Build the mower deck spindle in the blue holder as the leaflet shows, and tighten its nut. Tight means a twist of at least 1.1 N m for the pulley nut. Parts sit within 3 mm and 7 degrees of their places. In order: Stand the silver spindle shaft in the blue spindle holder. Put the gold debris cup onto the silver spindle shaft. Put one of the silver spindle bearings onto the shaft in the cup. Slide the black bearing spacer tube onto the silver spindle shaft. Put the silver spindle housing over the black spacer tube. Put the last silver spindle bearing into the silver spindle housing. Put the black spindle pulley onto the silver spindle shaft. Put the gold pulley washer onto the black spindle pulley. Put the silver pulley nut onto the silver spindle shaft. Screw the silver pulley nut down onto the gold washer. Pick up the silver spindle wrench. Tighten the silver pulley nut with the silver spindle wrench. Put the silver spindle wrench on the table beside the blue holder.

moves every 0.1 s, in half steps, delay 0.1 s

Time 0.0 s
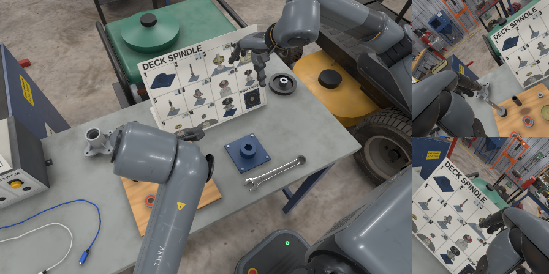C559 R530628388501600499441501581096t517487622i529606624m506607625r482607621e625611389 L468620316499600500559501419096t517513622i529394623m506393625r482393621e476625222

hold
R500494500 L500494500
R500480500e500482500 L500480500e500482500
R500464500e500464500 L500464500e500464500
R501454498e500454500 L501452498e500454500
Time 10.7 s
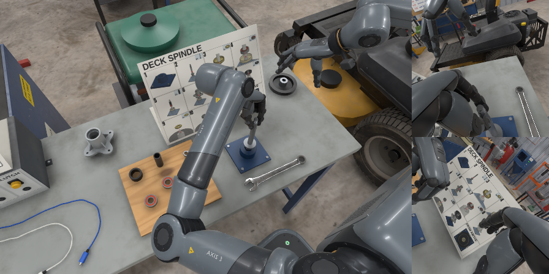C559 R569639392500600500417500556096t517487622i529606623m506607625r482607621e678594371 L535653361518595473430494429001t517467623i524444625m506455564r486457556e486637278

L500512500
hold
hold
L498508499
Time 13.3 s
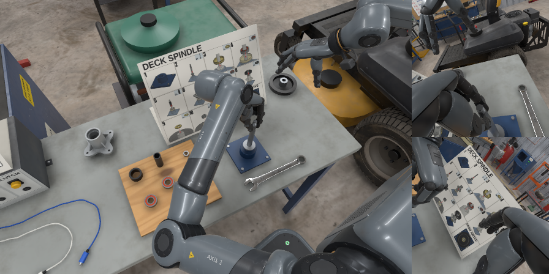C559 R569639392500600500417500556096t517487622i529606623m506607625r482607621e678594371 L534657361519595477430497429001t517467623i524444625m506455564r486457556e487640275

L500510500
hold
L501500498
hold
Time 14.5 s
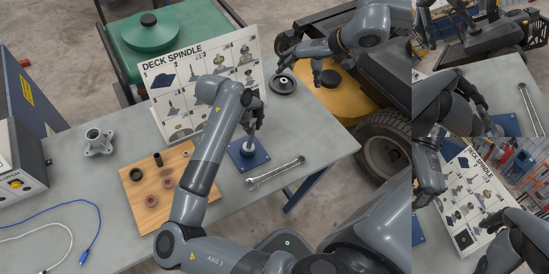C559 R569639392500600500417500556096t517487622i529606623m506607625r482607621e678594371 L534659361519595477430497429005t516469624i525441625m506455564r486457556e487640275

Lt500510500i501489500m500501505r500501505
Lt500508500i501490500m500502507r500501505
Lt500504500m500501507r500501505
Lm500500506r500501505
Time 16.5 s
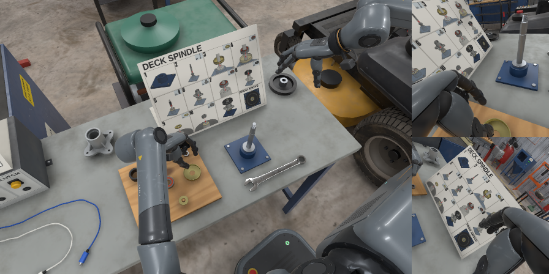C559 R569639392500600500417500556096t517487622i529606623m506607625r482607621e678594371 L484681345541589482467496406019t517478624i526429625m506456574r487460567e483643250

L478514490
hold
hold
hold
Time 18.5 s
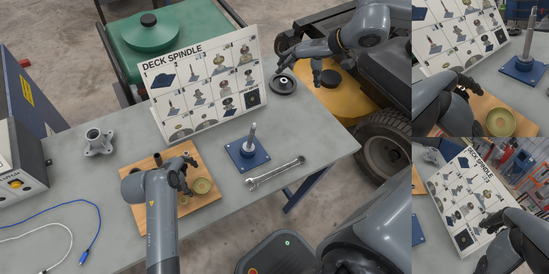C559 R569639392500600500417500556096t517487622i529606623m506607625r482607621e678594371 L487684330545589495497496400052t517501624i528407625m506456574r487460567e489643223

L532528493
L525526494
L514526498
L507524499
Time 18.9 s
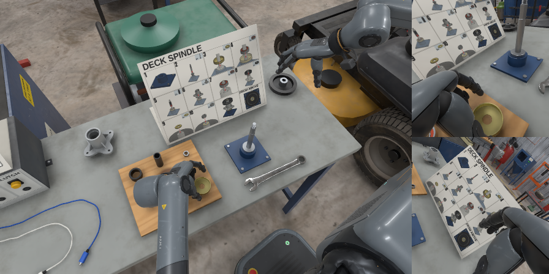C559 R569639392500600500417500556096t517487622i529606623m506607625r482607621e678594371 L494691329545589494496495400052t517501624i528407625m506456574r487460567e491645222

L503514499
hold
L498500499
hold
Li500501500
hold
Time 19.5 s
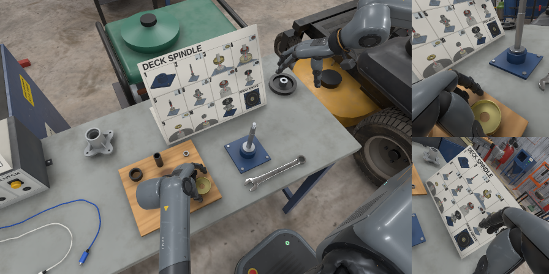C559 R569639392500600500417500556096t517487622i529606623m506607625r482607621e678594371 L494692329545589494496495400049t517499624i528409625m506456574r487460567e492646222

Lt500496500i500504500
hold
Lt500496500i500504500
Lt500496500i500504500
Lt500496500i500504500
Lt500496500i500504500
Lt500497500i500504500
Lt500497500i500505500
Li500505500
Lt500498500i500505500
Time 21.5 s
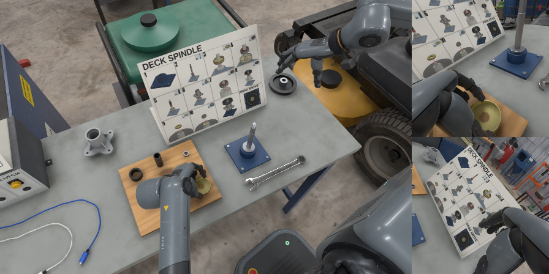C559 R569639392500600500417500556096t517487622i529606623m506607625r482607621e678594371 L494692329545589493496494400033t516489624i526422625m506456570r487460562e492646222

L503488504500502500500
L509468509500504500500m500500497r500499497
L519448520502508501500
L535432532502516501500m500500497r500499498
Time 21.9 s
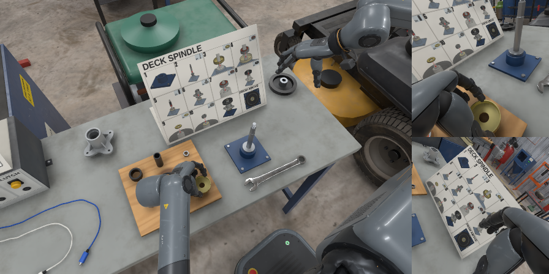C559 R569639392500600500417500556096t517487622i529606623m506607625r482607621e678594371 L495689330545589493495494400032t515488623i526422625m506456567r487459559e491645222

L547424540501520498500
L550422544498522499500
L550420544500522500500t504480497m500499499r500499499
L550420544500522500500
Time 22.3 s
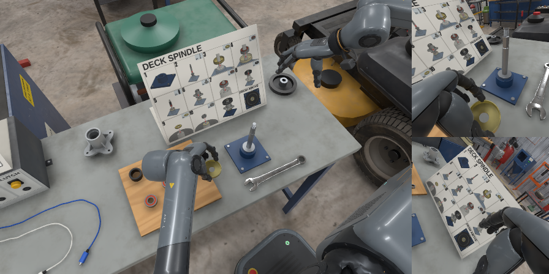C559 R569639392500600500417500556096t517487622i529606623m506607625r482607621e678594371 L504673337543589487481494402032t515488623i526422625m506456564r487458557e486643233

L551420542501522498500
L551420542501520498500
L552426545500520500500
L554434546500520500500
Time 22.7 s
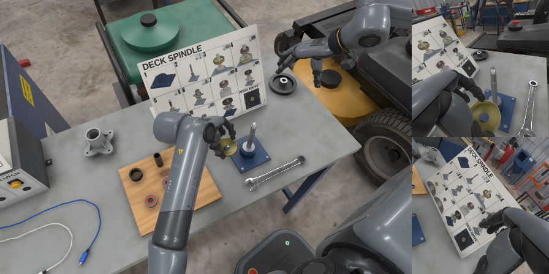C559 R569639392500600500417500556096t517487622i529606623m506607625r482607621e678594371 L515656346541589480465495406033t515488623i526422625m506455563r486457556e481640249

L554454546500516500500
L553482543500512500500t505480497
L548500538500508500500
L544508534503504499500
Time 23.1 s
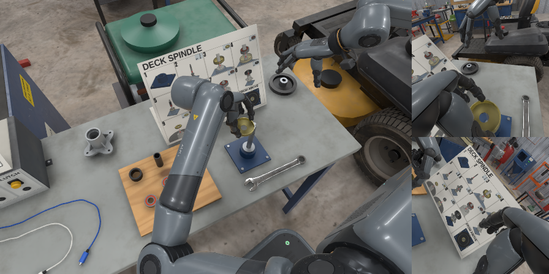C559 R569639392500600500417500556096t517487622i529606623m506607625r482607621e678594371 L527646356538589474454494412033t516488623i526422625m506455563r486457556e481637266

L531508524503502499500
L515502511
L504500502500500500500
hold
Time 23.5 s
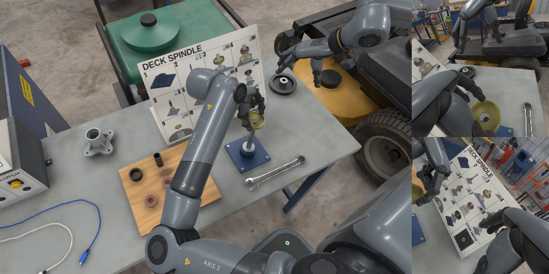C559 R569639392500600500417500556096t517487622i529606623m506607625r482607621e678594371 L534647362537589474451495413033t517489623i526422625m506455563r486457556e484637273

hold
L504502495498500499500
L510506494
L507510495498500499500
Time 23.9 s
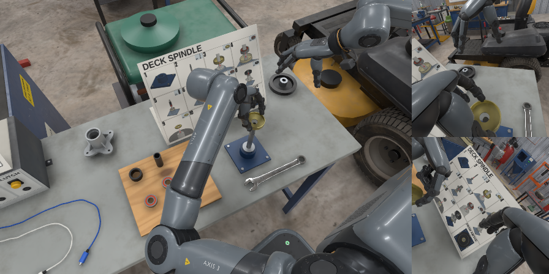C559 R569639392500600500417500556096t517487622i529606623m506607625r482607621e678594371 L534648361538589473451494413033t517489623i526422625m506455563r486457556e484637273

L503514499
L500520500
L501526498
L501534498t502479497i498520496
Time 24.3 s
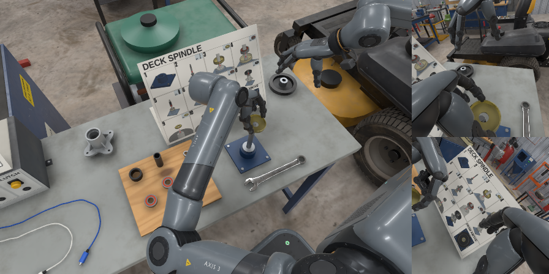C559 R569639392500600500417500556096t517487622i529606623m506607625r482607621e678594371 L535651361538588473451494413032t517487623i526423625m506455563r486457556e484639272

L500536500t501479497i498519496
L496550500t498483497i499514497
L489562504
L488560507t496486497i499511497
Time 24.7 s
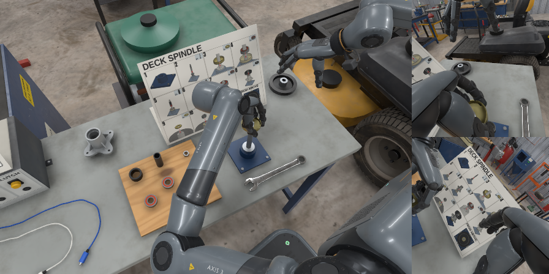C559 R570638391500600500417500556096t517487622i529606623m506607625r482607621e678594371 L537659360538589473451495413011t522474622i525438622m506455562r486457556e486642270

L487576505t496485497i499511497
L490572502i499513496
L487594498
L493504510496500498500
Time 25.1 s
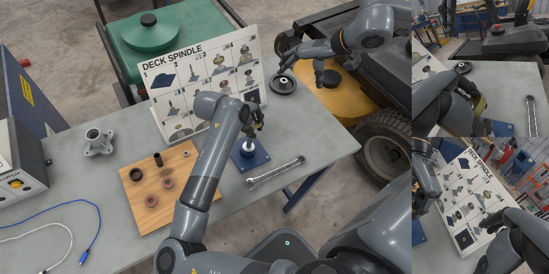C559 R570638390499600500417499556096t517487622i529606623m506607625r482607621e678593371 L537664361536591481451501413005t519470621i525439622m506457560r486457555e487644268

hold
hold
L493500505486498493500
hold
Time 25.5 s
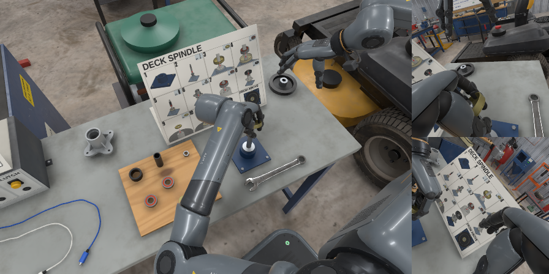C559 R570638391500600500417499556096t517487622i529606623m506607625r482607621e678594371 L537664361535592483451503413004t519469621i525439622m506457559r486457555e487645267

L493502510
Li499511497m500499502
L490500506t500496499i500505499m500499501
L489496504t500501500i500501500m500500499r500500501
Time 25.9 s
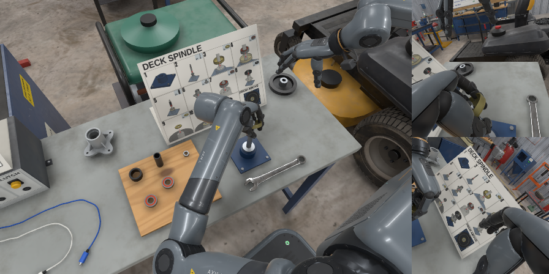C559 R569638392500600500417500556096t517487622i529606623m506607625r482607621e678594372 L537663361536591481451501413005t519470621i525438623m506457560r486457555e487644267

L488494503i500500499m500500499r500500501
L486494502t500501500i500500499m500501500r500500499
L484494501494498499500i500500499r500500499
L483494503493498501500t499502500i500499500m500500501r500501500
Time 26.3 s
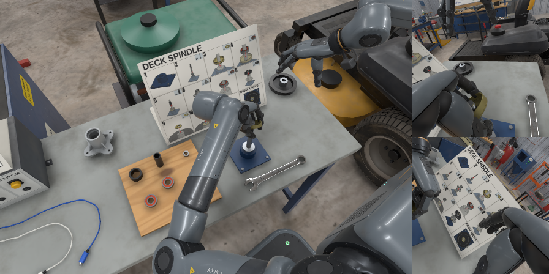C559 R569639392500600500417500556096t517487622i529606623m506607625r482607621e678594371 L536663361537590478451499413012t520474622i525434623m506457560r486457556e486644267

L482496505493498501500t498510501i501492501m500500506r500501505
L483498507t497512501i501490501m500499511r500500506
L485500508496498500500t497511501i501491501m500499510r500500507
L493500505496498500500t498505501m500498510r500501505
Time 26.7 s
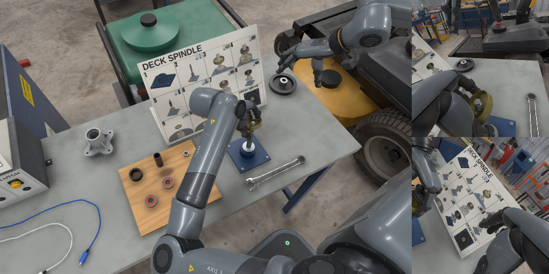C559 R569639392500600500417500556096t517487622i529606623m506607625r482607621e678594371 L533662362537590475452495412025t518483623i526425624m506458566r487458560e486642269

L497500501t500500501i500500501m500499505r500501504
L500500500497500501500r500501503
Lt501498500i500502500r500501502
hold
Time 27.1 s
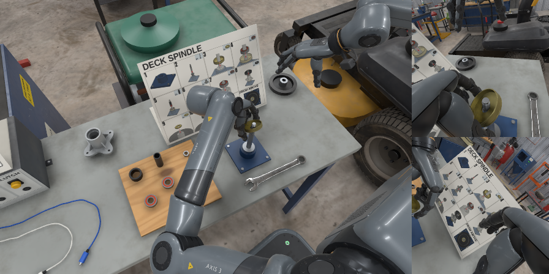C559 R569639392500600500417500556096t517487622i529606623m506607625r482607621e678594372 L532662362537589473453493412031t517487624i526421625m506456575r487459565e486642270

hold
hold
Lt500501500i500499500
Lt500507500i501493500
Lt500512500i501488500
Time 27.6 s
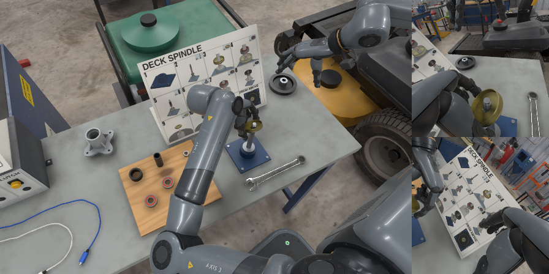C559 R569639392500600500417500556096t517487622i529606623m506607625r482607621e678594371 L532662362537589473453493412030t517486624i526422625m506456575r487460566e486641270

Lt500511500i501489500
hold
hold
hold
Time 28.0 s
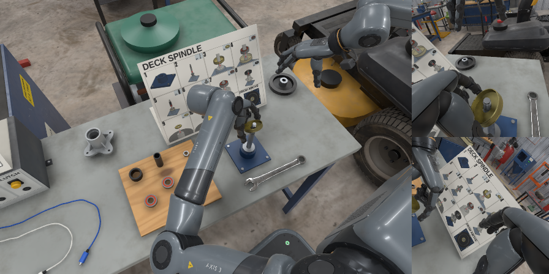C559 R569639392500600500417500556096t517487622i529606623m506607625r482607621e678594371 L532662362537589473453493412048t517498624i528410625m506456575r487460566e486641270

hold
hold
L500498500494504495500
L501494503486508487500
L500492504480510482500
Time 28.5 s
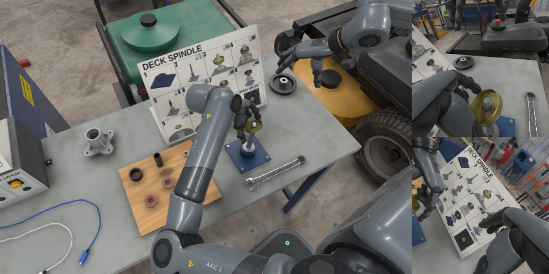C559 R569639392500600500417500556096t517487622i529606623m506607625r482607621e678594371 L532662362539587469451491413049t517499624i528409625m506456575r487460566e486641271

L500494504476510480500
L500492504476510480500
L501490503479512479500
L502492501478512481500
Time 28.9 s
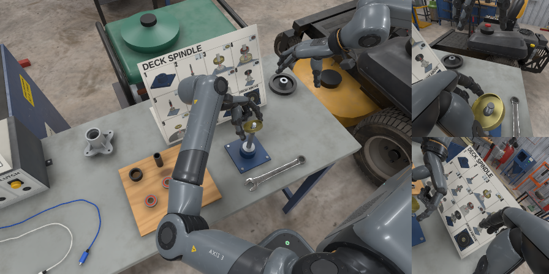C559 R569639392500600500417500556096t517487622i529606623m506607625r482607621e678594371 L533659363549572450441485421049t517499624i528409625m506456575r487460566e489639281

L502494501478510481500
L503494504478510481500
L503494504478510481500
L502494501485508486500
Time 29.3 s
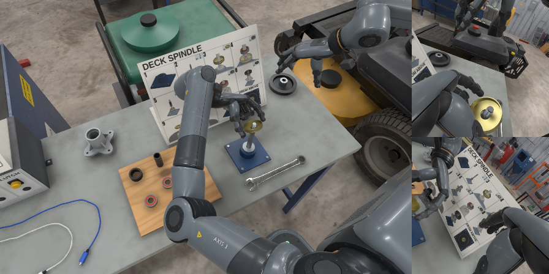C559 R569639392500600500417500556096t517487622i529606623m506607625r482607621e678594371 L533658362553557437433483428049t517499624i528409625m506456575r487460566e492638287

L500496500494504495500
hold
L501500498500500500500
Lt500501500i500501500
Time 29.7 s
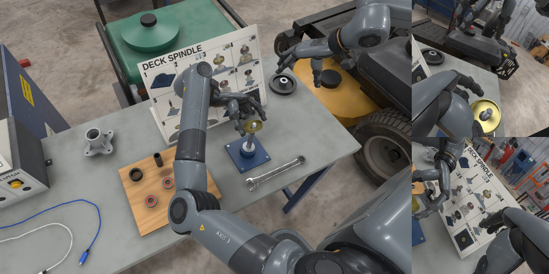C559 R569639392500600500417500556096t517487622i529606623m506607625r482607621e678594371 L533657362554551433430482431049t517499624i528409625m506456575r487460566e494636291

Lt500496500i500505500
hold
Li500505500
Lt500496500i500505500
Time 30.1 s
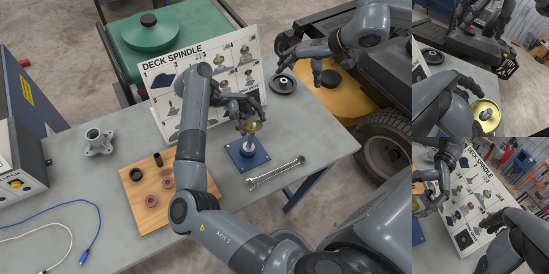C559 R569639392500600500417500556096t517487622i529606623m506607625r482607621e678594371 L533657363554551433430482431044t517496624i527414625m506456575r487460566e494637291

Li500505500
Lt500497500i500505500
Lt500497500i500505500
Li500505500
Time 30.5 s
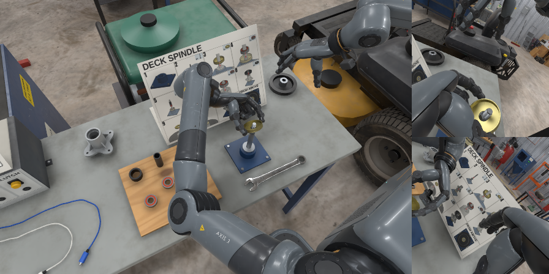C559 R569639392500600500417500556096t517487622i529606623m506607625r482607621e678594371 L533657362554551433430482431038t517492624i527419625m506456575r487460566e494637291

Lt500498500i500501500
Li500503500
Lt500491500i499511499m500500498r500500498
Lt501483499i499518497m500500497r500500497
Lt501481498i498519496m500500497r500500497
Lt502479497i498520495m500500497r500500497
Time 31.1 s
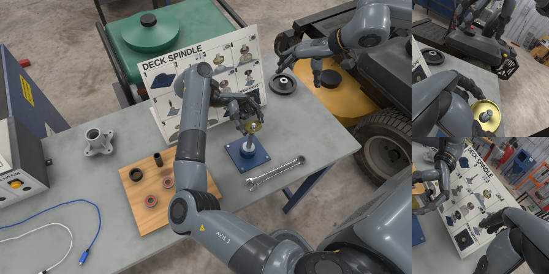C559 R569639392500600500417500556096t517487622i529606623m506607625r482607621e678594371 L533657362554551433430482431034t516490624i526423625m506456573r487460565e494637291

L498498499503500504500m500500497r500500497
L498496499510500507500m500500497r500500497
L501494498519500511500t504480498m500500497r500500497
L503492495525500517500
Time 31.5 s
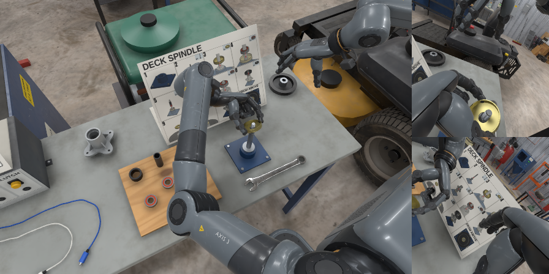C559 R569639392500600500417500556096t517487622i529606623m506607625r482607621e678594371 L533657363552556436431483430033t515489623i526424625m506456569r487460560e492637289

L503492495529500518500m500500497r500499498
L503492495529500518500
L503494495529502518500t504479498m500500497r500499498
L504496495529502518500
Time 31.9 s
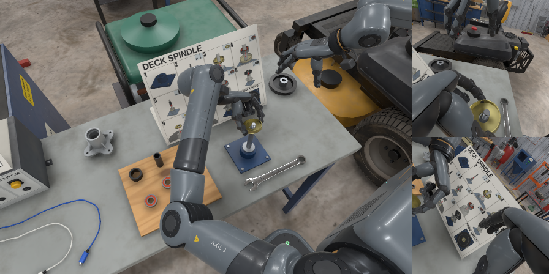C559 R569639392500600500417500556096t517487622i529606623m506607625r482607621e678594371 L533656362544573448433488427033t516490624i526424625m506456566r487459558e490637284

L503498495529500518500
L503500495527500517500m500499499r500499499
L503500495519500511500
hold
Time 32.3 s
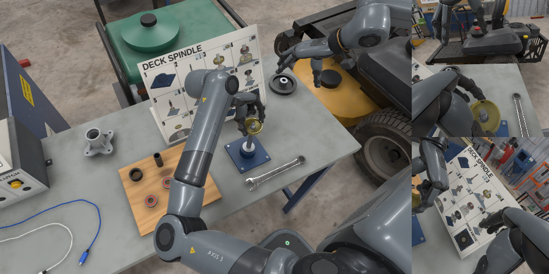C559 R569639392500600500417500556096t517487622i529606623m506607625r482607621e678594371 L534656361531589467434495425033t516490624i526424625m506455563r486458556e487639277

L500500500502500501500
hold
hold
L503504499502500501500
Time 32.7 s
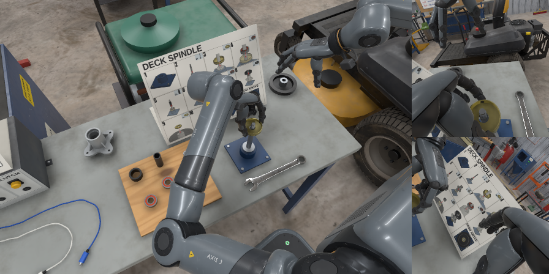C559 R569639392500600500417500556096t517487622i529606623m506607625r482607621e678594371 L534656361530590469434496425034t516490624i526424625m506455563r486457556e487639276

L505512498507500503500
L505516498507500503500
L503516499505500503500
L503516499
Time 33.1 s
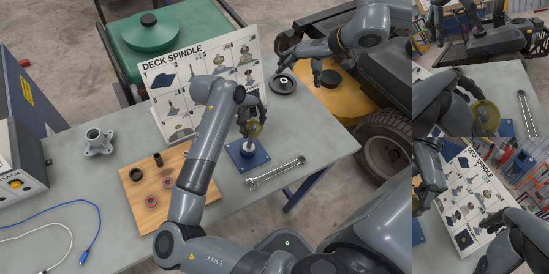C559 R569639392500600500417500556096t517487622i529606623m506607625r482607621e678594371 L535658361529592472434498425034t516490624i526424625m506455563r486457556e487640275

L500516500
L500516500
L500516500
L501512498
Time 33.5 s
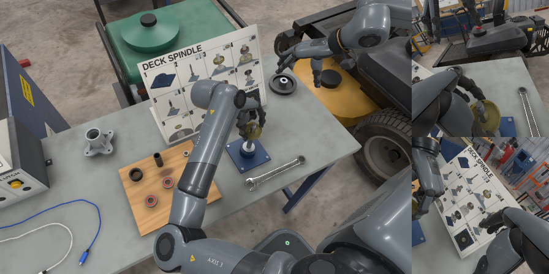C559 R569639392500600500417500556096t517487622i529606623m506607625r482607621e678594371 L535662361528592473434498425034t516490624i526424625m506455563r486457556e487642274

hold
Lt505479498
L500500500
hold
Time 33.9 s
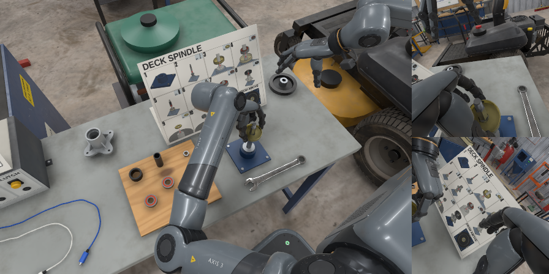C559 R569639392500600500417500556096t517487622i529606623m506607625r482607621e678594371 L535664361528592473434498425034t516490624i526424625m506455563r486457556e488642273

L500510500
L500528500
L500540500
L500542500
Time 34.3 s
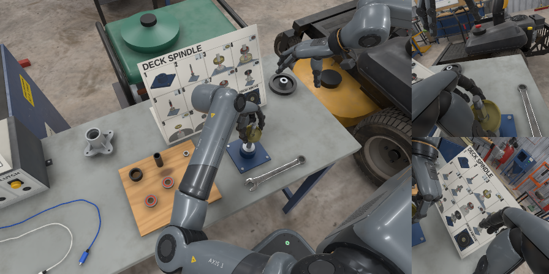C559 R569639392500600500417500556096t517487622i529606623m506607625r482607621e678594371 L535667361528592473434498425034t517490624i526424625m506455563r486457556e488643273

L501540498
L501542498
L500542500
L501538498
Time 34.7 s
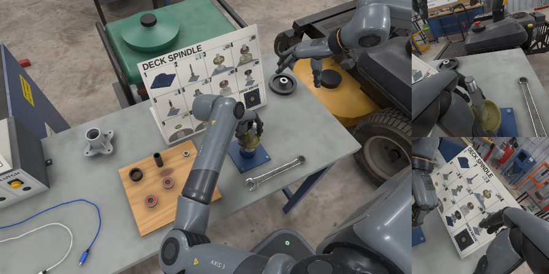C559 R569639392500600500417500556096t517487622i529606623m506607625r482607621e678594371 L535676361528592473434498425034t517490624i526424625m506455563r486457556e490646271

L501532498
L501526498
L501516498
hold
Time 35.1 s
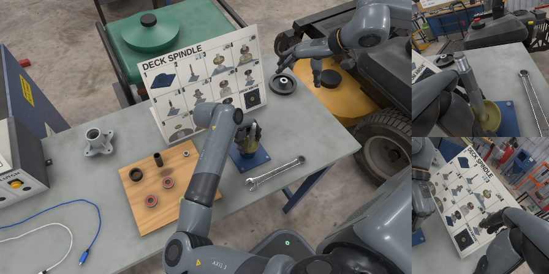C559 R569639392500600500417500556096t517487622i529606623m506607625r482607621e678594371 L535684361528592473434498425034t517490624i526424625m506455563r486457556e491648270

hold
Lt502480498i498519496
Lt501490500i499509499
Lt501500500i500499500
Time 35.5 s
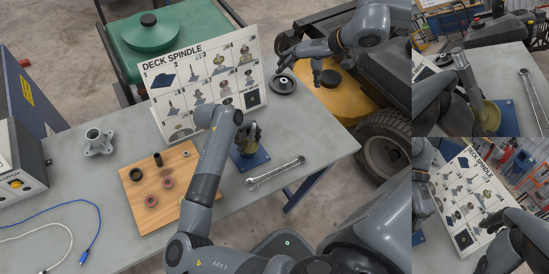C559 R569639392500600500417500556096t517487622i529606623m506607625r482607621e678594371 L535684361528592473434498425034t517490624i526424625m506455563r486457556e491648270

Lt501501500
L500502500t501502500i500499500
Lt500502500i500499500
Lt500503500i500497500
